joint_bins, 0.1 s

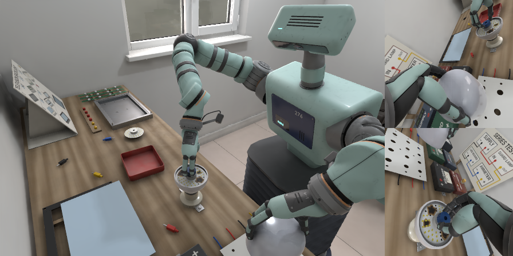R joints 123 53 -96 111 -106 47 -155, 503 17 128, 0 -1 -100, 58 81 0, 20, tips 14 23 104, 20 56 106, 3 55 105. L joints 35 83 13 128 121 -103 57, 448 299 193, 0 0 -100, -91 41 0, 81, tips 12 13 102, 19 -89 104, 4 -89 105. Torso joints 143. Base. Camera 696 474 591, -33 -77 -54, -92 39 0

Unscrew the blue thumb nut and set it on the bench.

133 125 125 133 106 139 165 73 128 128 128 128 129 128 128 129 128 128 128 128 128 128 128 128 236 128 128 128 128 128 128 128 128 128 128 128 128 128
